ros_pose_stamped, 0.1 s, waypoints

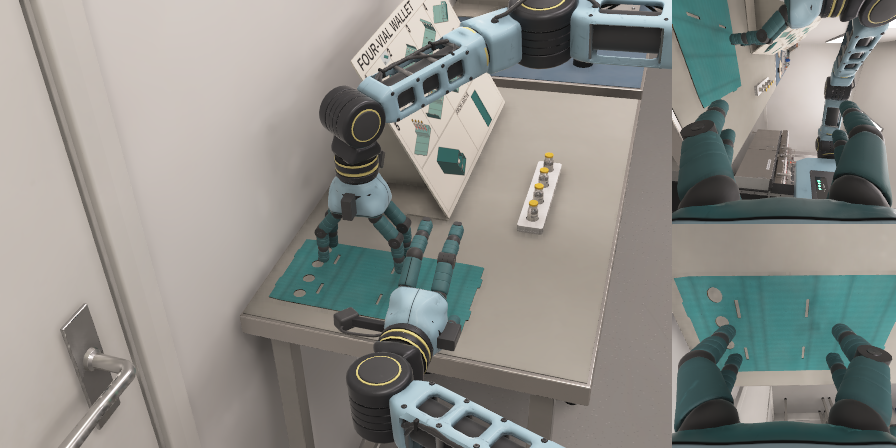R 581 -174 51, -2 1 -100, -97 26 2, 100, tips 19 -58 131, 19 58 131, -19 58 131, -19 -58 131. L 474 -6 140, -26 -96 -9, -2 -9 100, 112, tips 19 66 131, 19 -66 131, -19 -66 131, -19 66 131. Base. Camera 471 761 765, 13 -81 -57, -99 -10 -8
right_pose: {position: {x: 0.5811, y: -0.1735, z: 0.0507}, orientation: {x: 0.610, y: -0.792, z: -0.008, w: 0.005}}
right_gripper: {position: 0.1004}
right_thumb: {thumb_x: 0.0186, thumb_y: -0.0584, thumb_z: 0.1311}
right_index: {index_x: 0.0186, index_y: 0.0582, index_z: 0.1314}
right_middle: {middle_x: -0.0186, middle_y: 0.0581, middle_z: 0.1314}
right_ring: {ring_x: -0.0186, ring_y: -0.0581, ring_z: 0.1314}
left_pose: {position: {x: 0.4740, y: -0.0059, z: 0.1404}, orientation: {x: 0.732, y: -0.096, z: -0.087, w: 0.669}}
left_gripper: {position: 0.1117}
left_thumb: {thumb_x: 0.0186, thumb_y: 0.0660, thumb_z: 0.1311}
left_index: {index_x: 0.0186, index_y: -0.0661, index_z: 0.1310}
left_middle: {middle_x: -0.0186, middle_y: -0.0661, middle_z: 0.1310}
left_ring: {ring_x: -0.0186, ring_y: 0.0661, ring_z: 0.1310}
base: {forward: 0.0000, left: 0.0000, turn_left: 0.000}

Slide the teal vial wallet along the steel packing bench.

right_pose: {position: {x: 0.6080, y: -0.1774, z: 0.0149}, orientation: {x: 0.610, y: -0.792, z: -0.013, w: 0.008}}
right_gripper: {position: 0.1001}
right_thumb: {thumb_x: 0.0186, thumb_y: -0.0582, thumb_z: 0.1316}
right_index: {index_x: 0.0186, index_y: 0.0585, index_z: 0.1313}
right_middle: {middle_x: -0.0186, middle_y: 0.0585, middle_z: 0.1313}
right_ring: {ring_x: -0.0186, ring_y: -0.0585, ring_z: 0.1313}
left_pose: {position: {x: 0.4746, y: -0.0060, z: 0.1403}, orientation: {x: 0.736, y: -0.094, z: -0.087, w: 0.665}}
left_thumb: {thumb_x: 0.0186, thumb_y: 0.0661, thumb_z: 0.1310}
base: {forward: 0.0002, left: 0.0006, turn_left: 0.000}
